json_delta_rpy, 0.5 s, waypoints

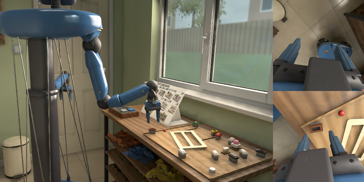R 188 -594 99, 2 -7 -100, 56 -83 7, 55. L 535 350 77, 0 0 -100, 0 -100 0, 94. Base. Camera -1141 -968 548, 92 34 -18, 35 -94 2

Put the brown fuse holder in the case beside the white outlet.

{"right": {"position": {"x": 2.1, "y": 5.3, "z": -50.4}, "rotation": {"roll": 3.6, "pitch": 0.9, "yaw": -1.7}}, "left": {"position": {"x": 0.1, "y": 0.4, "z": -0.3}}, "base": {"forward": 0.1, "left": 0.1, "turn_left": 0.0}}
